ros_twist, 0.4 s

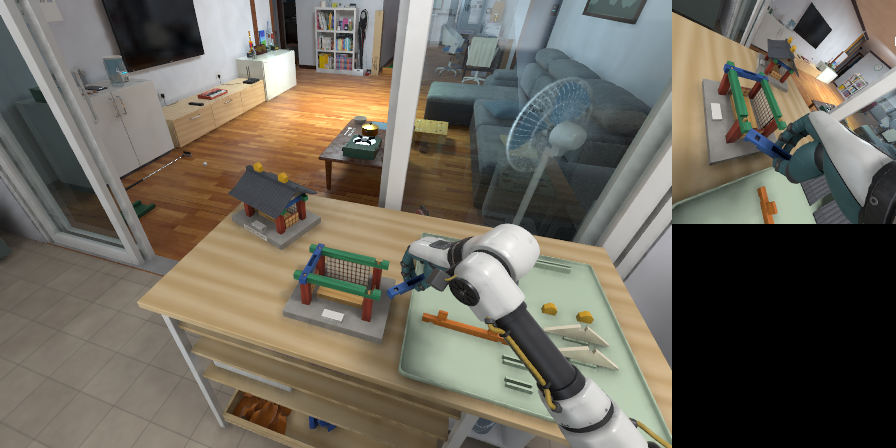R 475 -310 149, 16 4 -99, 96 24 16, 11, tips 15 33 124, 23 60 126, 6 59 125, -10 43 56, -22 41 51. Base. Camera 91 -29 630, 77 -22 -60, -27 -96 1

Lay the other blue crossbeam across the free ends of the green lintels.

twist: {linear: {x: 0.068, y: 0.056, z: 0.018}, angular: {x: 0.05, y: -0.13, z: 0.71}}
gripper: {position: 0.000}
thumb: {thumb_x: 0.000, thumb_y: 0.000, thumb_z: 0.000}
index: {index_x: 0.000, index_y: 0.000, index_z: 0.000}
middle: {middle_x: 0.000, middle_y: 0.000, middle_z: 0.000}
ring: {ring_x: 0.000, ring_y: 0.000, ring_z: 0.000}
little: {little_x: 0.000, little_y: 0.000, little_z: 0.000}
cmd_vel: {linear: {x: 0.000, y: 0.000}, angular: {z: 0.000}}
